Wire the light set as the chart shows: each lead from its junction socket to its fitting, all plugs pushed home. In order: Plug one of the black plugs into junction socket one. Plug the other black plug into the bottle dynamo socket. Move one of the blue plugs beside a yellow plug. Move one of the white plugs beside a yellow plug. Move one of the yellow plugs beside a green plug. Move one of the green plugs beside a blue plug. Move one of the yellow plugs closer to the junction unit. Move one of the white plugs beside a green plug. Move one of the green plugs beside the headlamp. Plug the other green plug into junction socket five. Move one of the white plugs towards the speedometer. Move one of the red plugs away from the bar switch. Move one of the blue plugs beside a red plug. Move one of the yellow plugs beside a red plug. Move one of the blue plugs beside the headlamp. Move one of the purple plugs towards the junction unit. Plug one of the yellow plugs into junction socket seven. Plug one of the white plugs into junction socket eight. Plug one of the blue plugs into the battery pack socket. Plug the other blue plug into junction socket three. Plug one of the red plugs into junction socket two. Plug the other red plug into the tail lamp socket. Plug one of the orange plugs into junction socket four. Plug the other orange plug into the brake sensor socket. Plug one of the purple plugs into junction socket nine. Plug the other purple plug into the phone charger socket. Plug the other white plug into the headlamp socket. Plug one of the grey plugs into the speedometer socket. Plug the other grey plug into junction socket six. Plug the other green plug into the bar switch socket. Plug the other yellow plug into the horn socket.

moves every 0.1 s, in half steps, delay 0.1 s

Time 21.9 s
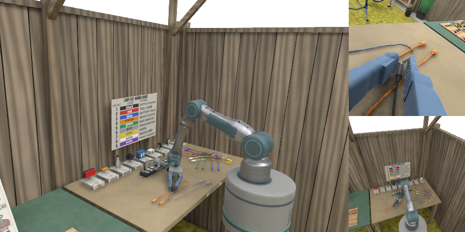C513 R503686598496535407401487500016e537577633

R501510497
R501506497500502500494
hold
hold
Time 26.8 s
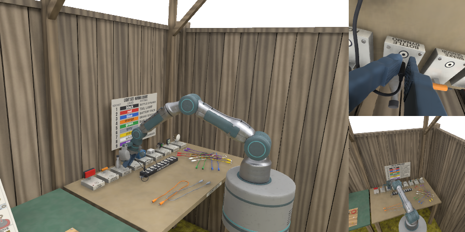C513 R429677647464592515443491418010e526564607

R502500499
R502504499
R502508499502500499500
R502508499
R502508499502500499500
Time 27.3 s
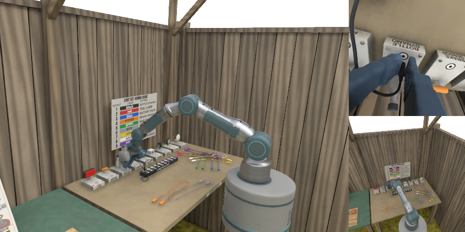C513 R429679647464592515443492418010e525565607

R502508499
R502508499
R503508501
R503508501
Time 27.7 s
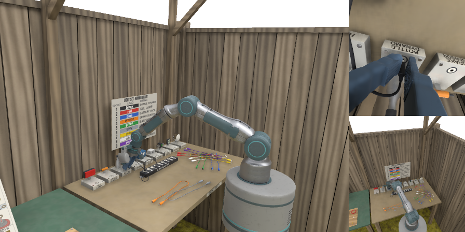C513 R429681647465592516443492418010e524567607

R503510501
R504512499
R504516499
R506520498
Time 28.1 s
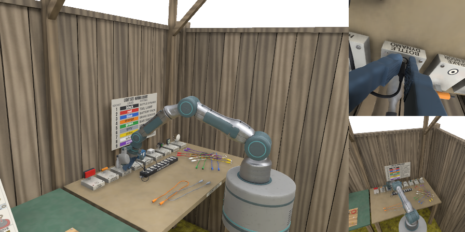C513 R429682647464592516443492418010e524567607

R505522497
R507526496
R507530496
R507534496
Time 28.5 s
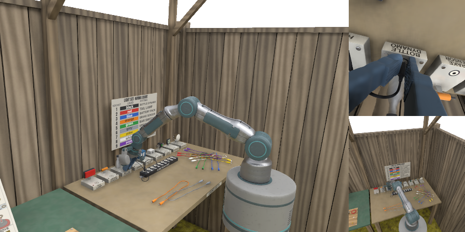C513 R429683647463591517443493418010e524568607

R507534496
R508540494
R508544494
R500500500500500500500
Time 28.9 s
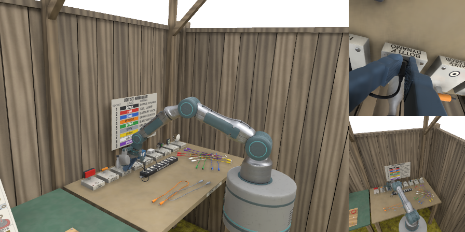C513 R429683647463592517443492418010e524569607

R501500497499500498500
hold
hold
hold
hold
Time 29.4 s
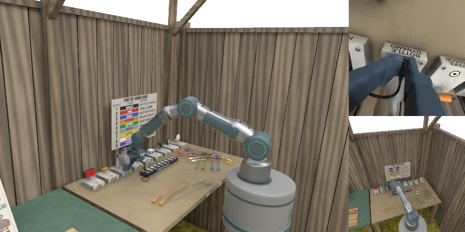C513 R429683647464592516443492418010e524568607

R502500496500498500500
R502502496
R502504496
R502506496
R502510496
R502514496
R502518496
R502522496
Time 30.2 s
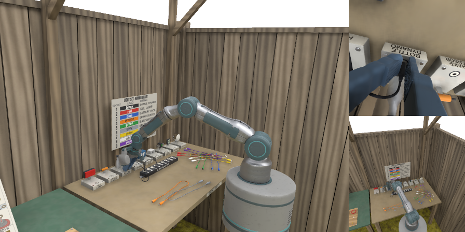C513 R429683647464592516443492418010e524568607

R501498497
hold
R501498497500500500500
hold
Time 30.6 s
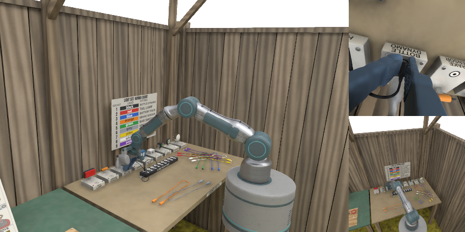C513 R429683647465592516443493418010e524568607

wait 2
R502502496
R502508496
R502514496
R502518496
R502522496
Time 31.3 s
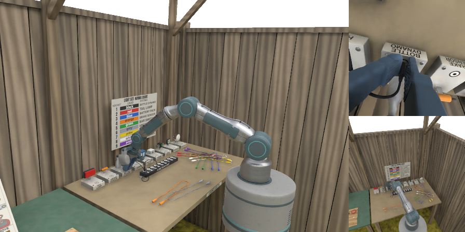C513 R429683647464592516443493418010e524568607

R502526496
hold
R501528497
R499528496
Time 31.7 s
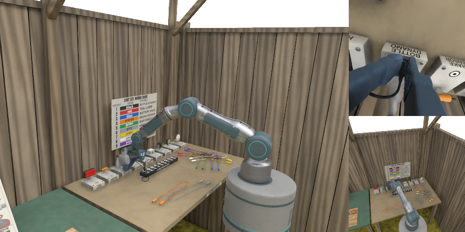C513 R429683647464592516443492418010e524569607

hold
R500528493
R502528492
R504526492
hold
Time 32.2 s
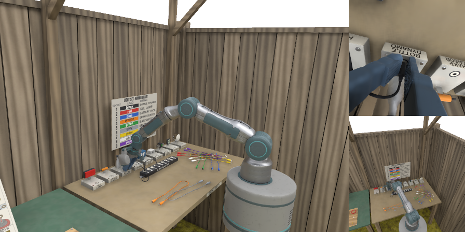C513 R429683647464592517443493418010e523569607

R506526494
R505526497
hold
R503526498
R502528499
R501528497
R499526496
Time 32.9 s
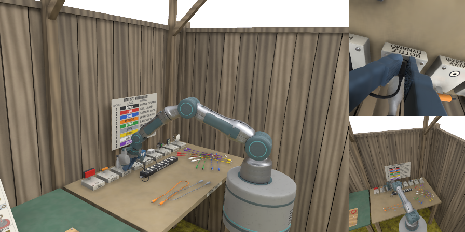C513 R429683647464592516443492418010e524569607

R501526494
hold
hold
R501504497
R502508496
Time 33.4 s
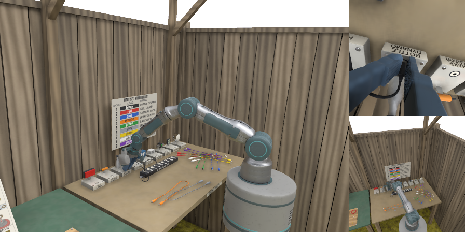C513 R429683647464592516443492418010e524569607

R502504496
R502498496498500501500
R502496496
hold
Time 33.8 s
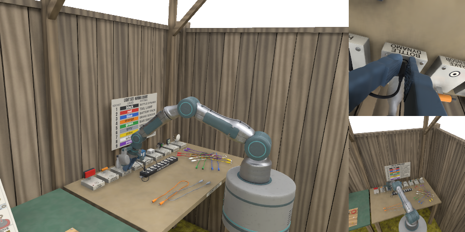C513 R429683647465592516443492418010e524568607

hold
R502496496500500500520
hold
hold
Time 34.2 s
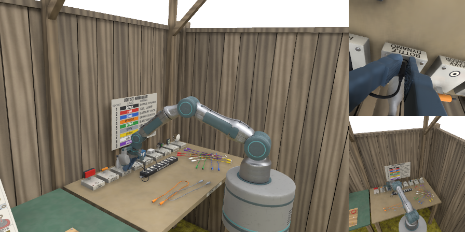C513 R429683647465592516443493418014e524568607

hold
hold
hold
R505494497
R511486491
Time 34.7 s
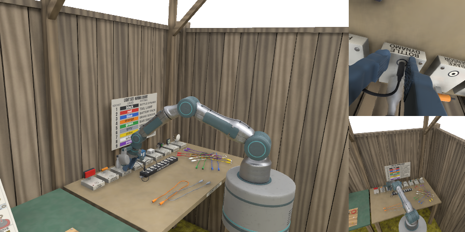C513 R429683647465592516443492418030e524568607

R516478487
R516476487
R509482492
R505492497
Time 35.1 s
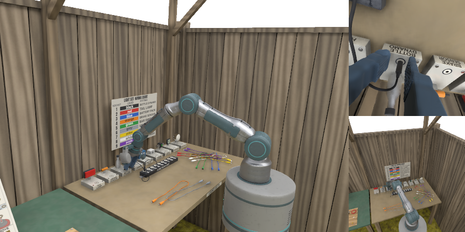C513 R432680644464592516443492418030e526563605

hold
hold
hold
R503494501499498491490
R502494503497498481500
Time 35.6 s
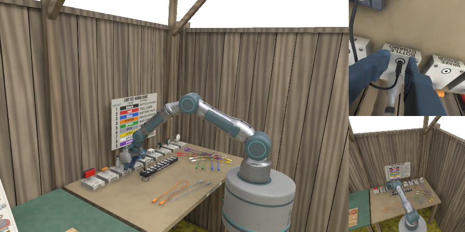C513 R432679644465592516443493418030e526563605

R498498508497500478500
R497504509497500481500
R492510510499500488500
R490514510499500496500
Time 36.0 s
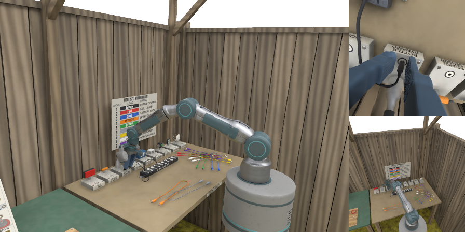C513 R431680646479597513443499418020e523570606

R493512507
R495506506
hold
hold
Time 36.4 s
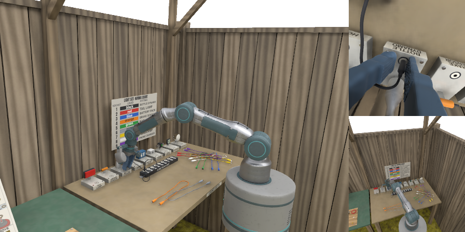C513 R429682647480597513443499418020e521576607

R503498501
R503498501500500500480
hold
hold
hold
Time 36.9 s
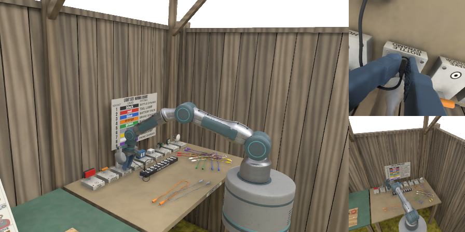C513 R429682648480597513443499418011e521576607

hold
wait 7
R506496501499500503500
R506492501497500509500
R506492501497500509500
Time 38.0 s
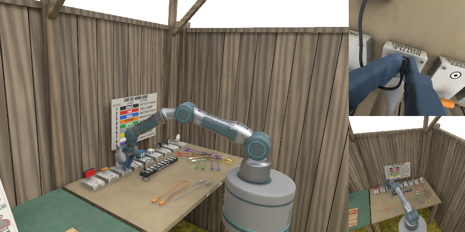C513 R429682647479597513443499418010e521576607

hold
R504496499
R504500499
R504504499
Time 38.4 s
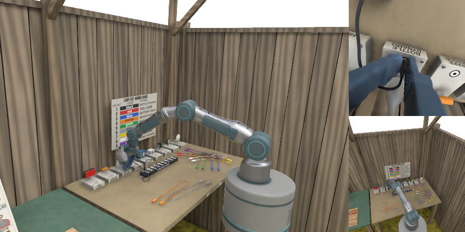C513 R429682648475596512443495418010e522573608

R506510498
R506514498
R507520500
R507524500
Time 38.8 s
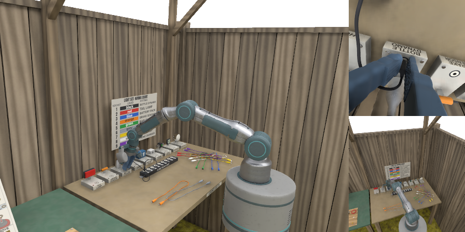C513 R429682648474596512443495418010e522573608

R507530500
R509530499
R509536499
R509540496
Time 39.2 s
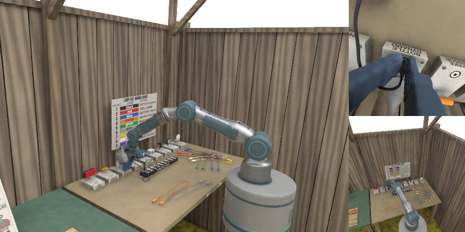C513 R429683648473596513443495418010e522574608

R509546496
R512550497
R500500500500500500500
hold
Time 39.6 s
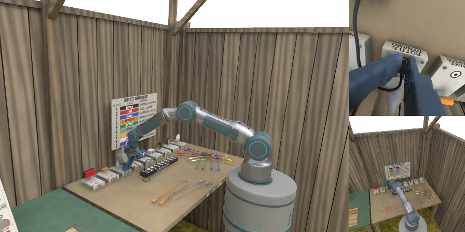C513 R429683648472595514443495418010e522575608

hold
hold
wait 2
R503496501
hold
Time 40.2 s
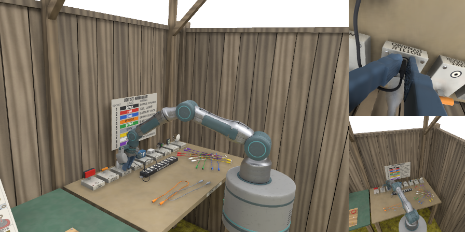C513 R428683648473595513443496418010e522573608

hold
hold
R502496499500500500510
hold
hold
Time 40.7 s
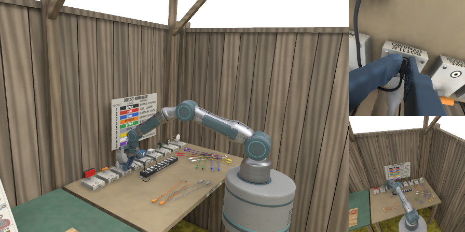C513 R428683648473595513443496418010e522573608

hold
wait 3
R503498498
R504498495
R507488493
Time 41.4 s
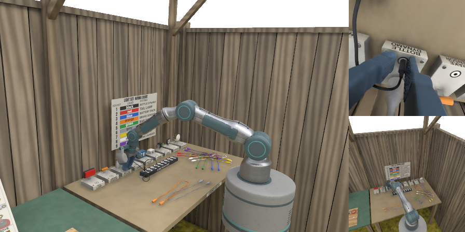C513 R428683647473595513443496418020e522573607

R513474491497502499500
R521452488491504497500
R531434484487506494500
R542426484480510492500
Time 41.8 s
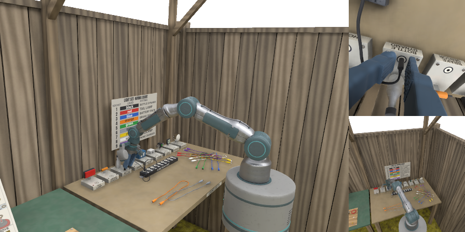C513 R431677645475596510442493419020e524568607

R552428484476512490514
R566442490475512488500
R579458497473512487500
R592474505472514488500
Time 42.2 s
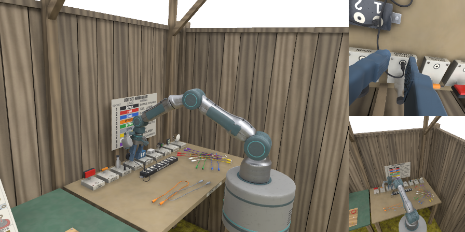C513 R443664643482598496434485426034e530557608

R600484511472514489500
R604490512473512488500
R602490512473512488500
R597492512475512487500
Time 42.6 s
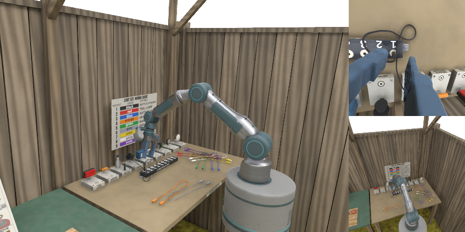C513 R463661645488597478426477436034e539549614

R588492510476512488500
R570492506481508492500
R549494505488506494500
R526496501494502495500
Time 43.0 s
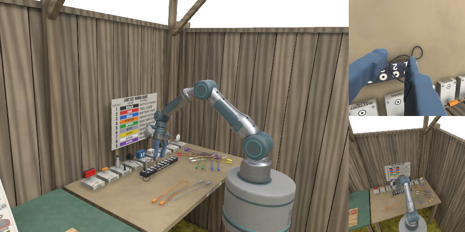C513 R479659647491593465421472446034e546545621

R512498499
R503498498499500498500
hold
hold
hold
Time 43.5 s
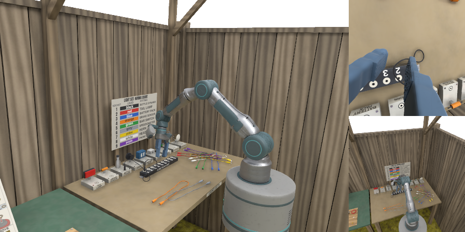C513 R481659647493592462420472447034e548545622

hold
R500498497
R499498496
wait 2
R502498499
B500499500
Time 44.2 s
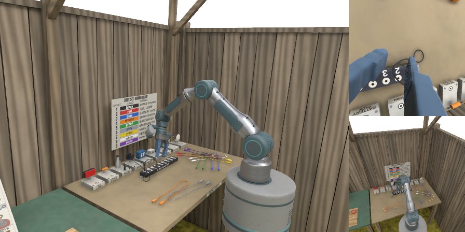C513 R481659647493592463420473447034e547545622

B499491500
B498477500
B497462500
B496451500
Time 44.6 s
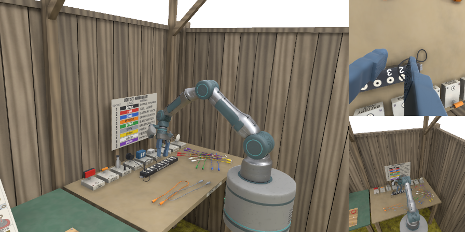C513 R484659651493593463420473447034e550545625

B495443501
B494440501
B495441500
B495447500
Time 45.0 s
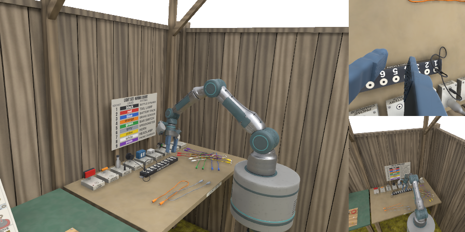C513 R498659671493592463420472447034e563545644

B496457500
B497471500
B499486500
hold
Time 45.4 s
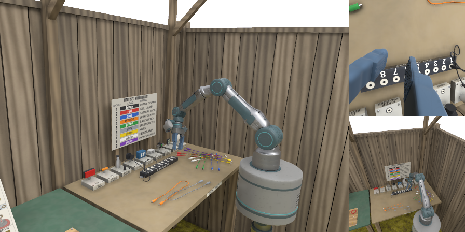C513 R508659685493592462420472447034e573545659

hold
hold
hold
hold
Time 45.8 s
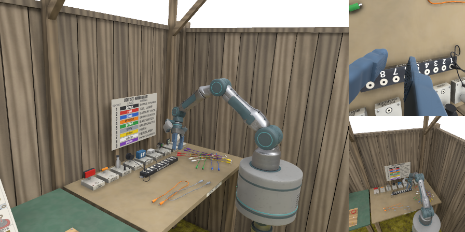C513 R507659685493592463420473447034e574545660

hold
hold
R520502497493504498500
R543508498485508494500
R567514500477510490500
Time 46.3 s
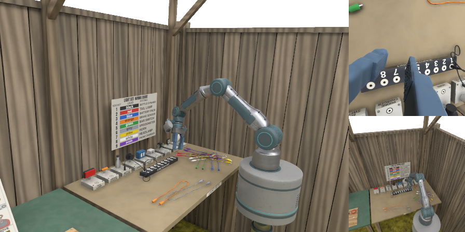C513 R509659685493592461419472448034e574545661

R580518498473512487500
R588520496471514487500
R590520496469516487500
R589518497468516487500
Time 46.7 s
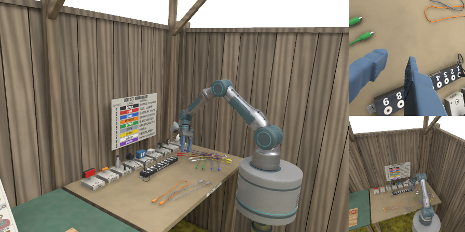C513 R524663685496584445413471461034e578548668

R590518498469516486500
R590520496468514485500
R590520497468514485500
R587518497468514484500
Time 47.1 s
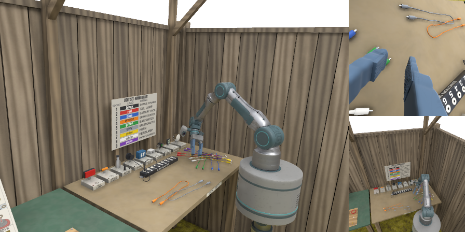C513 R543668685496569428406472479034e585554679

R587518497469514484500
R584518497471514485500
R577520498471514486500
R561526496474512489500
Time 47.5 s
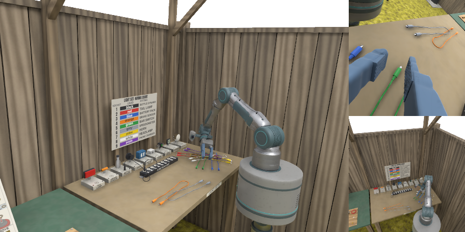C513 R561672685493551414402479495034e593563690

R541530496478510489500
R520526496484506493500
R508518497491504497500
R501508497
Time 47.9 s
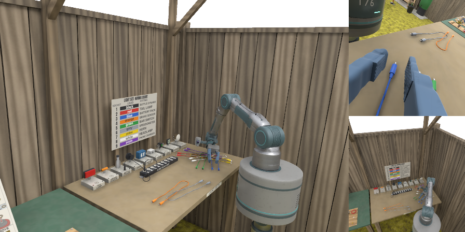C513 R571678685489537408401486506034e598575698

hold
hold
R501498497
R502500495500500500481
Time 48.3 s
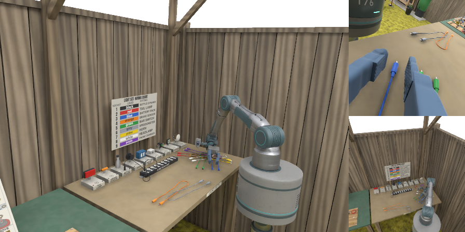C513 R571680685489536407401487507034e598576698

R504506487500502500500
R507514478500504500500
R509522473502504499500
R508526476502504499500
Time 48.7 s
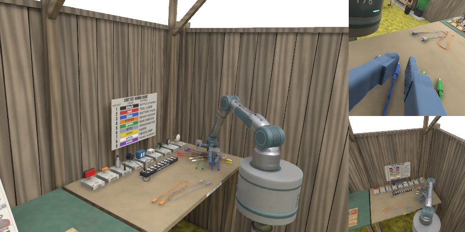C513 R572682682487535407401487509015e599577699

R502524483
R500520491
R500516496500500500500
R501510497
